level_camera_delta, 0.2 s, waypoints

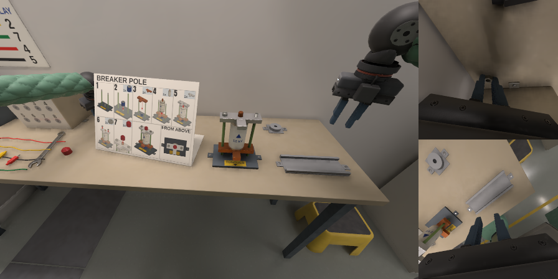R 373 241 367, 0 100 0, 87 0 -49, 27. L -612 437 739, -38 90 22, -51 0 -86, 16. Camera 454, 0 64 76, 100 0 0

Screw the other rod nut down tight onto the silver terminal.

R500500500 L500485500500500500484
